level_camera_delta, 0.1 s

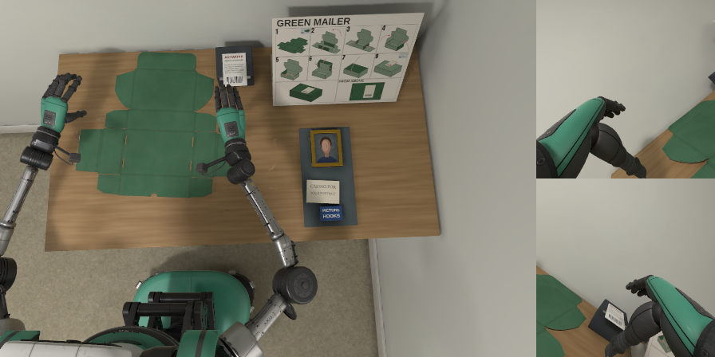R -129 972 388, -15 70 70, -13 -71 69, 96, tips 15 -12 123, 21 106 124, 4 106 125, -13 107 122, -28 104 102. L -566 993 433, 23 63 74, -18 77 -61, 96, tips 15 12 123, 21 -106 124, 4 -106 125, -13 -107 122, -28 -104 102. Base. Camera 1928, 0 98 18, 100 0 0

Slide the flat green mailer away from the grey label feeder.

R494537531511498501500t500500500i500500500m500500500r500500500l500500500 L498532508503501500500t500500500i500500500m500500500 B500500500
